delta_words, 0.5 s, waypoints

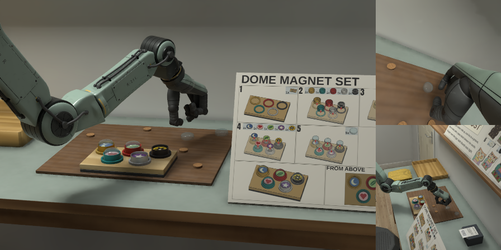R -24 556 1637, -1 100 0, 63 1 78, 11, tips 22 35 129, 23 78 131, 8 53 90, -13 49 79. Base. Camera 622, -1 32 95, 100 3 0

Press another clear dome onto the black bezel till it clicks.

R right 6 down 33 away 43 cw 1 open 14t500491500i499509500m500500500r500500500
